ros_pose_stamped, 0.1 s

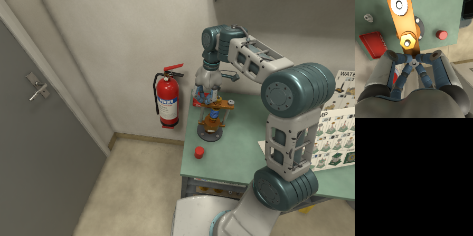R 541 120 1064, 0 0 -100, -53 85 0, 19, tips 0 -19 156, 19 0 157, 0 19 157, -19 0 157. Base. Camera 16 173 1559, 62 8 -78, 13 -99 0
pose: {position: {x: 0.5413, y: 0.1204, z: 1.0642}, orientation: {x: 0.277, y: -0.961, z: -0.001, w: 0.002}}
gripper: {position: 0.0189}
thumb: {thumb_x: 0.0000, thumb_y: -0.0187, thumb_z: 0.1563}
index: {index_x: 0.0192, index_y: 0.0000, index_z: 0.1566}
middle: {middle_x: 0.0000, middle_y: 0.0193, middle_z: 0.1568}
ring: {ring_x: -0.0189, ring_y: 0.0000, ring_z: 0.1565}
base: {forward: 0.0000, left: 0.0000, turn_left: 0.000}

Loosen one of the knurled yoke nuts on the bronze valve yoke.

pose: {position: {x: 0.5413, y: 0.1203, z: 1.0650}, orientation: {x: 0.498, y: -0.867, z: 0.000, w: -0.002}}
gripper: {position: 0.0045}
thumb: {thumb_x: 0.0000, thumb_y: 0.0093, thumb_z: 0.1384}
index: {index_x: -0.0217, index_y: 0.0000, index_z: 0.1248}
middle: {middle_x: 0.0000, middle_y: -0.0225, middle_z: 0.1249}
ring: {ring_x: 0.0209, ring_y: 0.0000, ring_z: 0.1257}
